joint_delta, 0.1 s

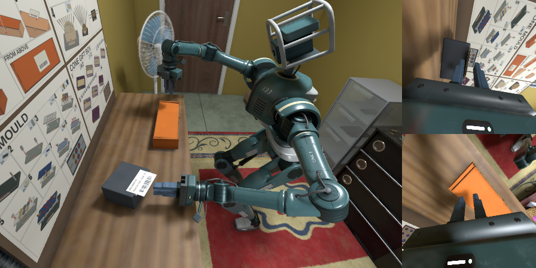R joints 100 23 -83 73 96 -102 -8, 538 -113 145, 1 1 -100, -87 50 -1, 20. L joints 85 85 -115 112 -55 -38 48, 541 413 76, 100 -4 1, -1 -2 100, 22. Torso joints 252. Base. Camera 485 792 634, -12 -76 -64, -99 6 11

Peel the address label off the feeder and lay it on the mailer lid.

L499481509463491515523498 B500500500
